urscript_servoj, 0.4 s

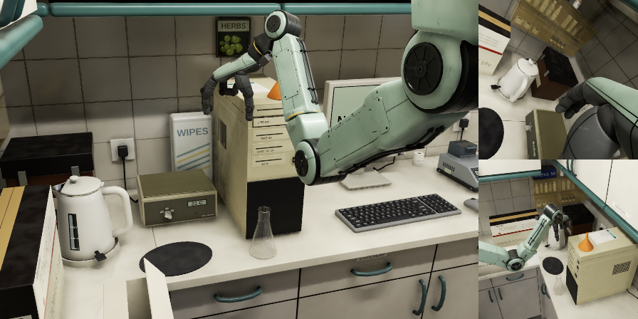R joints 42 46 99 30 -110 -34, 623 -343 433, 8 -8 -99, 98 16 7, 98, tips 20 -2 149, 30 114 150, 8 115 150, -14 49 80. Torso joints 791. Camera 60 656 758, 43 -82 -38, -88 -47 1
servoj([0.7318, 0.7956, 1.7327, 0.5215, -1.9243, -0.5863])
rq_move(39)
set_thumb([0.020, -0.002, 0.149])
set_index([0.030, 0.114, 0.150])
set_middle([0.008, 0.115, 0.150])
set_ring([-0.014, 0.049, 0.080])
set_torso([0.791])

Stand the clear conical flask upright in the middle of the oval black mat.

servoj([0.7960, 0.5743, 1.8272, 0.6450, -1.8641, -0.9407])
rq_move(71)
set_thumb([0.020, 0.006, 0.149])
set_index([0.031, 0.106, 0.150])
set_middle([0.008, 0.107, 0.150])
